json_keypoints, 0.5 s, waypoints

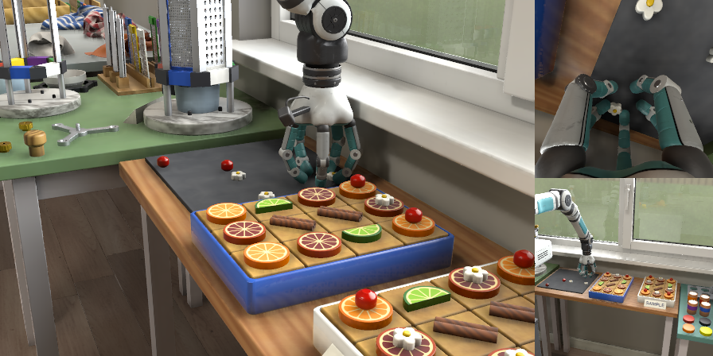R 711 -35 23, 0 0 -100, 42 91 0, 42, tips 0 -29 146, 27 -9 146, 17 23 146, -17 25 146, -28 -10 146. Base. Camera 212 -940 400, 38 85 -35, 91 -41 -1
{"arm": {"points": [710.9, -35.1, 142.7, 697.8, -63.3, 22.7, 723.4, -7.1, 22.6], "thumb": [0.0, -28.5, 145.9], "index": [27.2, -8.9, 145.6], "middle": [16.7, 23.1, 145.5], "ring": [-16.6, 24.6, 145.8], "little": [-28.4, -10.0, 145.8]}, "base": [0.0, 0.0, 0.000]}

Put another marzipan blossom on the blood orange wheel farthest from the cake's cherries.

{"arm": {"points": [710.2, -35.3, 156.1, 698.9, -59.7, 36.1, 721.0, -11.4, 36.0], "thumb": [0.0, -26.4, 145.4], "index": [24.5, -7.8, 145.2], "middle": [15.1, 20.7, 145.3], "ring": [-15.5, 21.1, 145.6], "little": [-24.6, -7.9, 145.3]}, "base": [0.0, 0.2, 0.000]}
